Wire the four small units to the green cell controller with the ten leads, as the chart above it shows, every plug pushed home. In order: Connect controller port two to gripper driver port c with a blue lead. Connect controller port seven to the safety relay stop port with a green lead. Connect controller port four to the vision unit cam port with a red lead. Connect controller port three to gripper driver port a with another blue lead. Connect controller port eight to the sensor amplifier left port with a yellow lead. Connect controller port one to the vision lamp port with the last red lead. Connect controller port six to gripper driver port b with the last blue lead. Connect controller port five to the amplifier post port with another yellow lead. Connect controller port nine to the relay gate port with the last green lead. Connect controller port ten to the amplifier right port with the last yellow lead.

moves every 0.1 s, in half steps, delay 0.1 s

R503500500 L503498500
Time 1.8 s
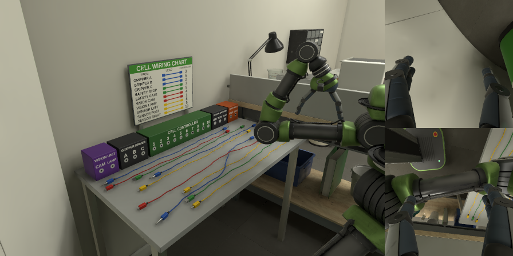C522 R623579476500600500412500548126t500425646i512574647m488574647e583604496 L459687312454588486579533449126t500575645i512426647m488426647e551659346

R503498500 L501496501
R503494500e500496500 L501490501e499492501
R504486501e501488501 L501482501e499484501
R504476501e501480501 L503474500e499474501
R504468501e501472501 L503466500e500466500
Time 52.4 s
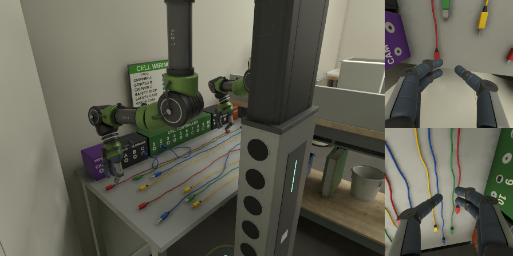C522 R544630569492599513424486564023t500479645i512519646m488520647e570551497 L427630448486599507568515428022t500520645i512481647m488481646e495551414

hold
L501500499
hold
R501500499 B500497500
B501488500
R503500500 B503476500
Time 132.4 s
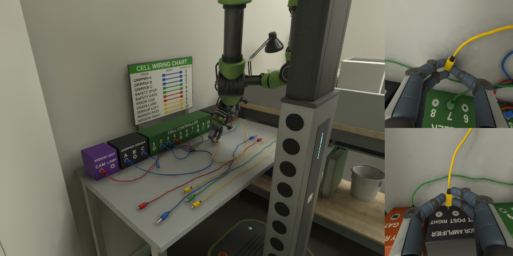C522 R563630608489599495440490420007t500487644i512511645m488511646e619551539 L530643555485597521438507422002t500510644i512487647m488495645e539550481

Lt500499500i500502499m500500499
Lt500501500i500499500m500499500
Lt500502500i500498500m500497501
Lt500503500i500496500m500496501
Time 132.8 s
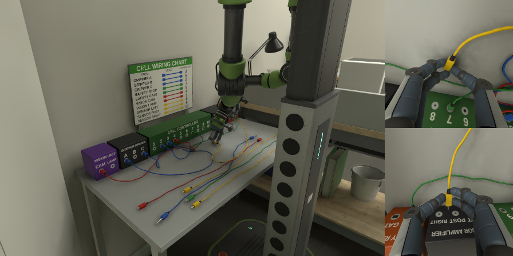C522 R563630608489599495440490420007t500487644i512511645m488511646e619551539 L530644555485597521438507422003t500511644i512487648m488495644e539550481

Lt500504500i500495500m500495501
Lt500510500i500490499m500487500
Lt500509501i500491499m500488501
Lt500507501i500495499m500490501
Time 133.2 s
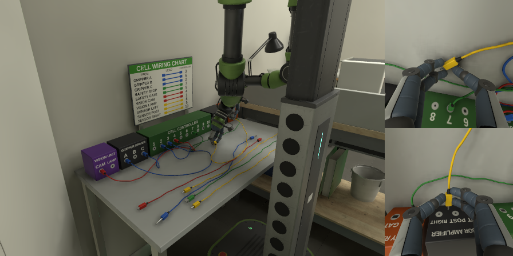C522 R563630608489599495440490420007t500487644i512511645m488511646e619551539 L530644555486597521438507422014t500517644i512482647m488489646e539550481

Lt500502501i500499500
L500496497i500502500
L500484497
L500470497500502500500t500498500i500503500m500501500
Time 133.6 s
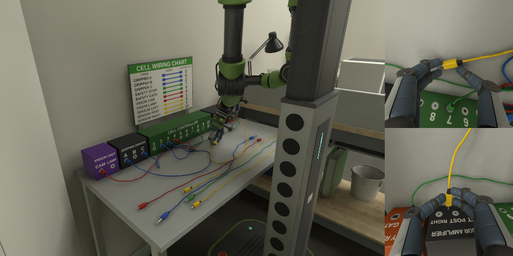C522 R563630608489599495440490420007t500487644i512511645m488511646e619551539 L530644555486597521438507422027t500523646i512477646m488480646e539550481

L500466497497506497500t500497499i500502500m500502500
L500472497496512493500t500498500i500502500m500501500
L501480499495518489500t500497499i500502499m500502499
L501488499493522487500t500500501i500501500m500500501
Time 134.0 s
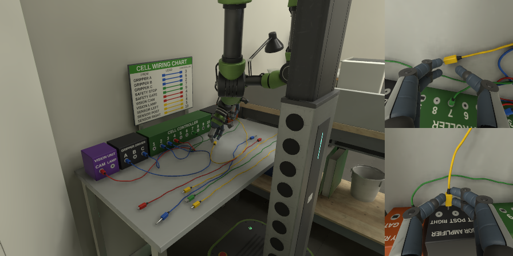C522 R563630608489599495440490420007t500487644i512511645m488511646e619551539 L530640555487597520437507423023t500521645i512480646m488481646e539550479

L503492500495524486500m500499500
L501494499495526486500
L501494499495526486500
L501494499493526487500t500500499
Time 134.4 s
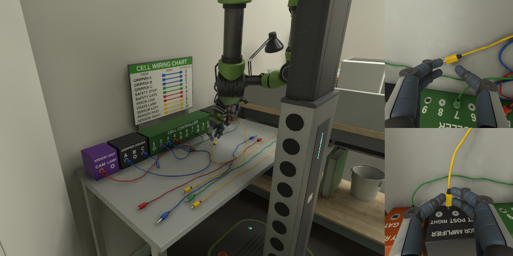C522 R563630608489599495440490420007t500487644i512511645m488511646e619551539 L531638555497598518428510431023t500521646i512481646m488480646e538550477

L501494499493522487500
L503494500495520489500
hold
hold
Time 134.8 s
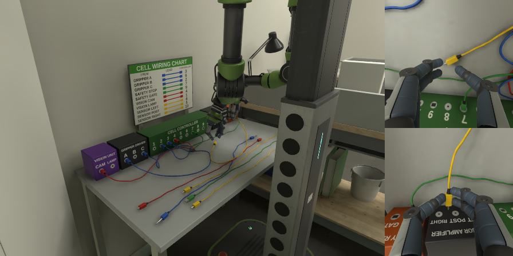C522 R563630608489599495440490420007t500487644i512511645m488511646e619551539 L531638555506599514420513441023t500520645i512481646m488480646e537551477

hold
hold
hold
L500500497500508500500
L500500497500516500500
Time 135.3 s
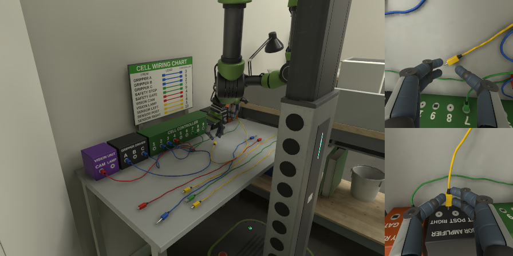C522 R563630608489599495440490420007t500487644i512511645m488511646e619551539 L531637555508599513419514443023t500521645i512481646m488480646e537551477

L499498499500526500500
L500498500500530500500
L500498500500532500500
L501500499500532500500
